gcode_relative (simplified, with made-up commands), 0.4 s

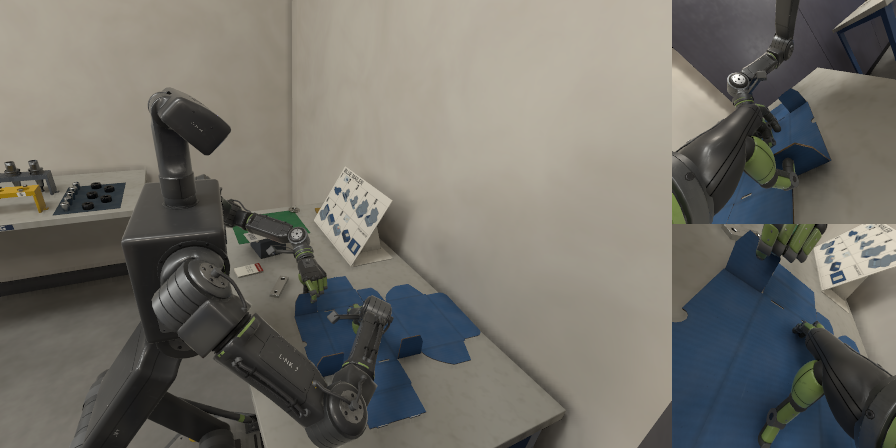R 436 -19 797, 1 2 -100, 18 98 2, 96, tips 15 -37 106, 21 130 107, 4 132 107, -13 130 105, -31 124 84. L 328 100 857, 2 -46 -89, -5 89 -46, 29, tips 16 -17 107, 16 -78 107, 6 -44 74, -10 -40 66, -22 -39 60. Base. Camera 96 -727 1569, 30 84 -45, 95 -31 5

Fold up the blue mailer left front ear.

T1 G91 G1 X0.0 Y0.0 Z0.0 A-0.1 B-0.1 C0.3 S96.0
T1 M100 (middle) -0.4 -1.0 0.0
T2 G91 G1 X6.9 Y-21.2 Z-6.8 A8.2 B0.5 C12.4 S30.1
T2 M100 (thumb) 0.1 0.9 0.5
